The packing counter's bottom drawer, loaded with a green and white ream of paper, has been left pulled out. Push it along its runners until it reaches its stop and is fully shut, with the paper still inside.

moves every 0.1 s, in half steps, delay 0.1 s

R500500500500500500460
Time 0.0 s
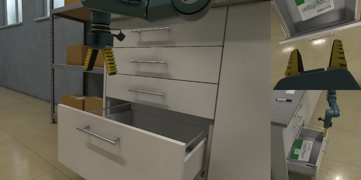C508 R469506410499600507581505441092e532456366

R505510493504500496460
R512528481509500492460
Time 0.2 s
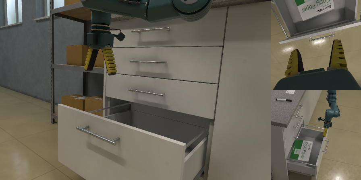C508 R469507410500600509581505441082e533456366

R520546466515500487460
R526560458518500484460
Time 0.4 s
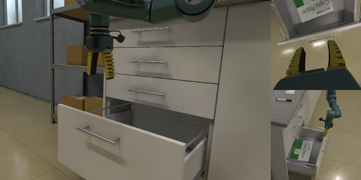C508 R472512406505599514581504442057e536457366

R532570452521500481460
R538576450522500483460
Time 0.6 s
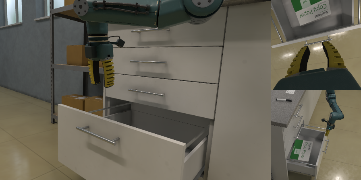C508 R475520401512597522581503442029e539459366

R543580446524498484470
R546582446523498487500
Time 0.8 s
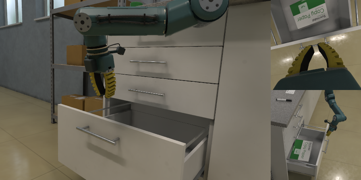C508 R480528395518593531582503442002e542460369

R547580447522498488500
R548580449522496488500
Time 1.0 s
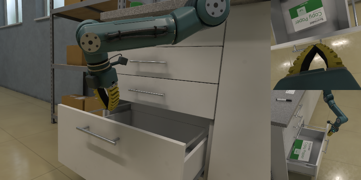C508 R485537389522589540582505444000e542462372

R549578453522496491500
R549576459519496494500
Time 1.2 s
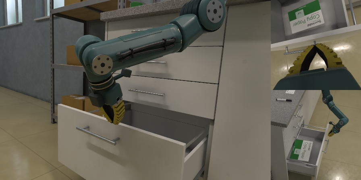C508 R490546384524584548584507446000e541465374

R546568467514498495500
R542560476513498496500
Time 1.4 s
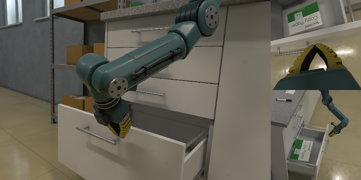C508 R495553381525580555585509448000e538467375

R533548486511498498500
R524534497510498499500
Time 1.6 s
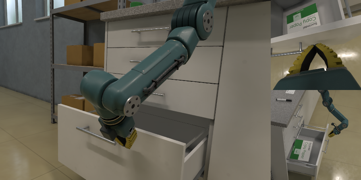C508 R499559379525576560585512449000e535469375

R513520502507500499500
R503508500503500500500
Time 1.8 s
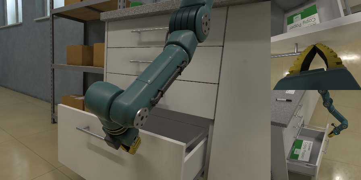C508 R501561379525574562586514450000e534470374

hold
hold
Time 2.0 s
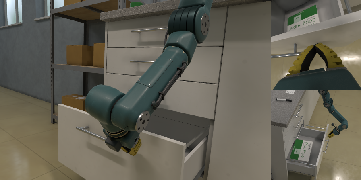C508 R501562379524574563586514450000e534471374

R501500501
R505500506501500499500
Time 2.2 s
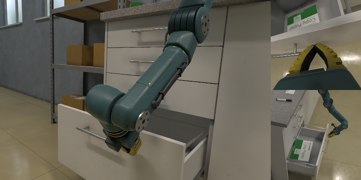C508 R501562379524574562586514450000e534470374

R511502512504502499500
R516502521503504497500
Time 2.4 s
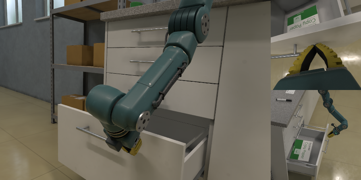C508 R502562380525573563585514450000e534471374

R521500527502504496500
R529498538500506494500
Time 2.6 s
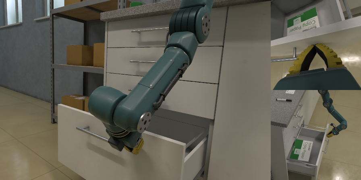C508 R503562382527573563585513449000e536470375

R545498559500508492500
R562498581501510489500
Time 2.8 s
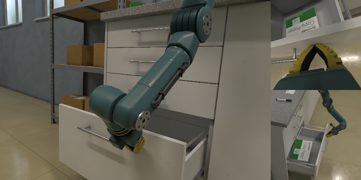C508 R504562384529574561584512446000e537470376

R571498592502510487500
R571498592502508487500
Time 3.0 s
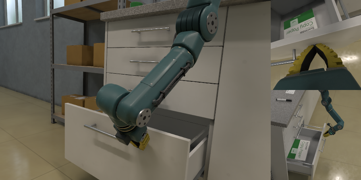C508 R512562394535573559581508442000e543469377

R566498583499508490500
R558498574499510493500
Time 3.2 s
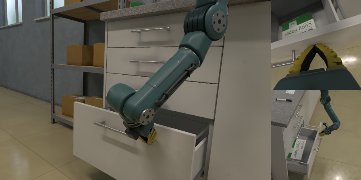C508 R519562403540572557579505439000e548468375

R554498570502508493500
R554498570505506493500
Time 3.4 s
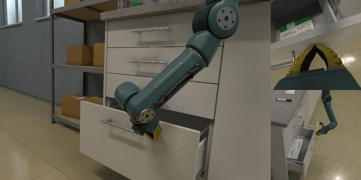C508 R523562409543572555577503437000e550468372

R555498571506506495500
R555498571506506495500
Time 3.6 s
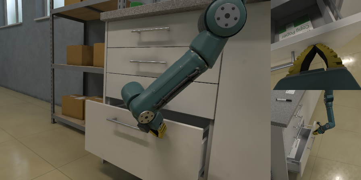C508 R530562417546570555575502434000e549469361

R553498571506504495500
R549498567507502496500
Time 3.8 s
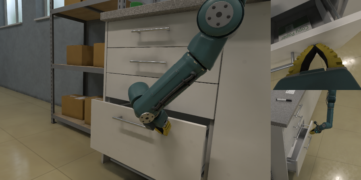C508 R536562424548569554574501433000e544470356

R544498565
R540498560506498497500
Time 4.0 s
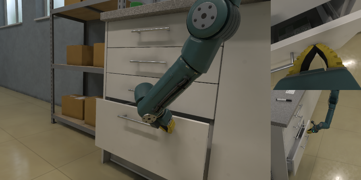C508 R541562431549568555574502432000e539472353

R534498553506498500500
R527498545504498502500
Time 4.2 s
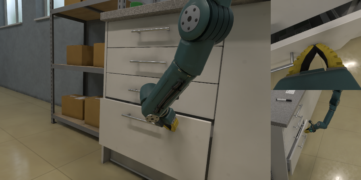C508 R544562435549567556574503433000e537473353

R521496535503496500500
R517496528503496500500
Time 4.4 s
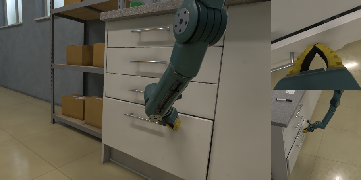C508 R547562439547567558575504434000e533474354

R512498522
R508498515
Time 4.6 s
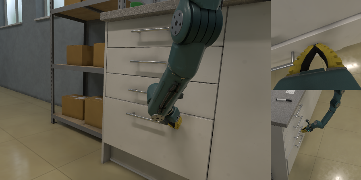C508 R549561442546566559576505435000e532475354

hold
hold
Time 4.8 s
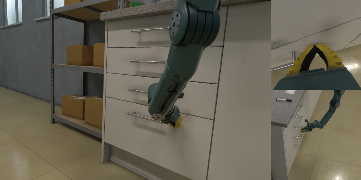C508 R549561443546566559576505435000e531475355

hold
hold
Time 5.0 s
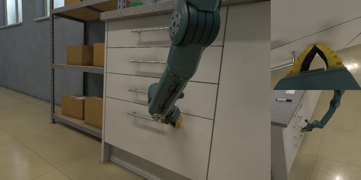C508 R549561443547566559576505435000e531475355

R495496491
R487488482
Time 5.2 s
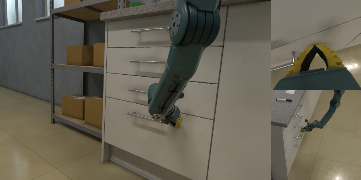C508 R549561442546566559576505435000e532474354

R476478467
R466468456500500500540
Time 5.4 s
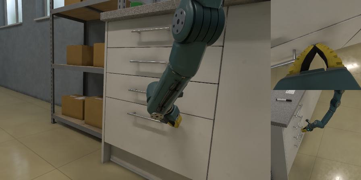C508 R546559439546566559576505435000e534473351

R459462445500500500540
R457458442500500500540
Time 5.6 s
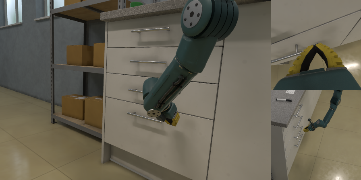C508 R541554433546566559576505435009e541469349

R459460445500500500540
R462464451500500500540
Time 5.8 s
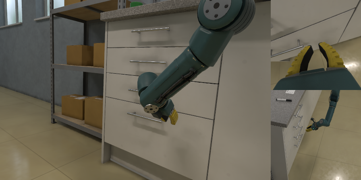C508 R537550426546566560576505435035e550466351

R470474463500502500540
R477482475500502500540
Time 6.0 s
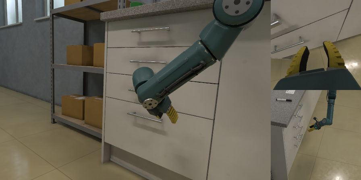C508 R533547422546566560576505436062e556464356

R487490485499502499529
Re511508503
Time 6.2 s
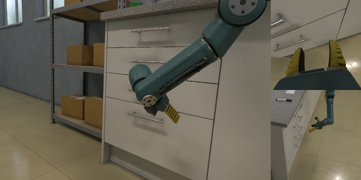C508 R532545420546565560576505435089e557463359

hold
hold
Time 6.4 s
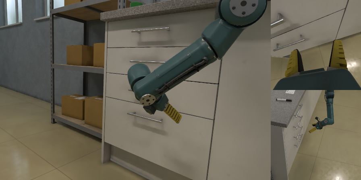C508 R532545420547566559576505435092e557463359

hold
hold
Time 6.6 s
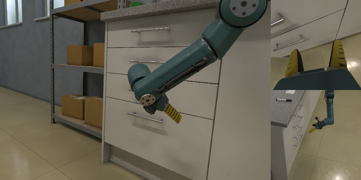C508 R532545420547566559576505435092e557464359

hold
hold
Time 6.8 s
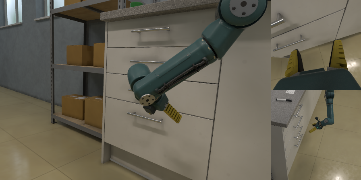C508 R532545420547566559576505435092e557464359

hold
hold
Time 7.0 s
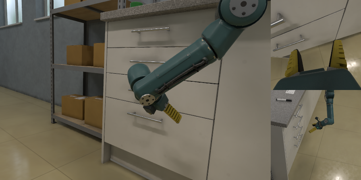C508 R532545420547566559576505435092e557464359

hold
hold
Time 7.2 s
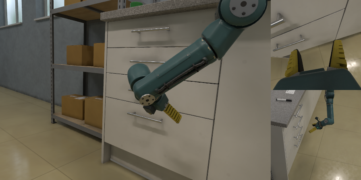C508 R532545420547566559576505435092e557464359

done
